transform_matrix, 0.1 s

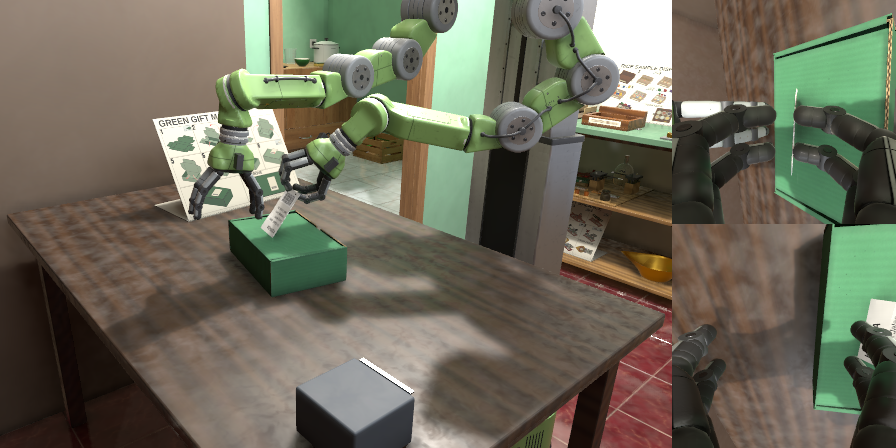R 694 -38 146, 15 0 -99, -99 -2 -15, 120, tips 18 -68 147, 18 67 147, -18 67 147, -18 -67 147. L 546 -43 172, 64 -35 -69, -73 1 -68, 13, tips 19 15 130, 18 -14 130, -18 -15 131, -18 16 131. Base. Camera 1003 1071 544, -43 -83 -35, -89 45 2
right matrix: 0.021 -0.988 0.152 0.694 -1.000 -0.022 0.000 -0.038 0.003 -0.152 -0.988 0.146; gripper: 0.120; thumb: 0.018 -0.068 0.147; index: 0.018 0.067 0.147; middle: -0.018 0.067 0.147; ring: -0.018 -0.067 0.147
left matrix: -0.248 -0.731 0.635 0.546 -0.937 0.013 -0.350 -0.043 0.248 -0.682 -0.688 0.172; gripper: 0.013; thumb: 0.019 0.015 0.130; index: 0.018 -0.014 0.130; middle: -0.018 -0.015 0.131; ring: -0.018 0.016 0.131
base: 0.000 0.000 0.000

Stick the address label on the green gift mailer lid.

right matrix: 0.021 -0.988 0.154 0.695 -1.000 -0.021 0.001 -0.038 0.003 -0.154 -0.988 0.146; gripper: 0.119; thumb: 0.018 -0.067 0.147
left matrix: -0.246 -0.703 0.667 0.559 -0.939 0.002 -0.344 -0.044 0.240 -0.711 -0.661 0.177; index: 0.018 -0.015 0.131; middle: -0.018 -0.016 0.131; ring: -0.018 0.014 0.130
